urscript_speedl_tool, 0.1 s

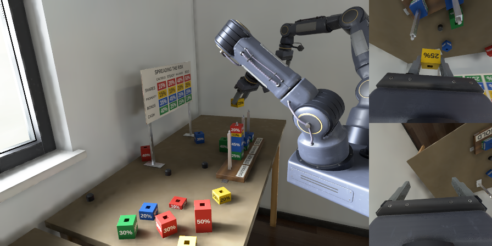R 527 169 1436, -11 99 13, -76 0 -65, 110. L 243 262 1190, -33 82 47, -81 0 -58, 44. Base. Camera 493, -2 29 96, 100 6 0

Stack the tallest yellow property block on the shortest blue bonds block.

speedl(in_tool([0.000, 0.000, 0.000, 0.00, 0.00, 0.00]), a=5) # right
rq_move(0) # right
speedl(in_tool([0.016, -0.104, -0.082, -0.40, -0.02, -0.58]), a=5) # left
rq_move(179) # left
set_base([0.000, 0.000, 0.00])
